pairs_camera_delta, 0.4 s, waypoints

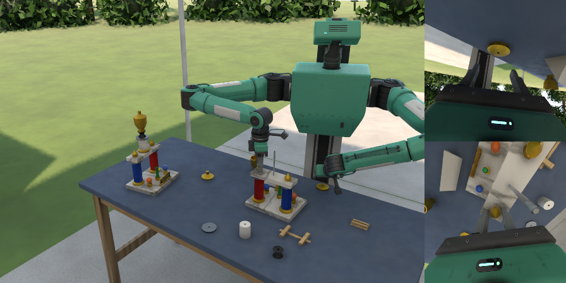R 188 102 1441, 3 91 42, -1 42 -91, 31. L 487 151 1581, 7 30 95, -100 0 8, 72. Base. Camera 869, -3 -91 -42

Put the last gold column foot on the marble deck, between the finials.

R: position x=+0 y=-1 z=-1 rotation rx=-0.9 ry=-17.2 rz=-8.0 grip=-12 | L: position x=+0 y=+0 z=+0 | base forward=+0 left=+0 turn_left=+0.0
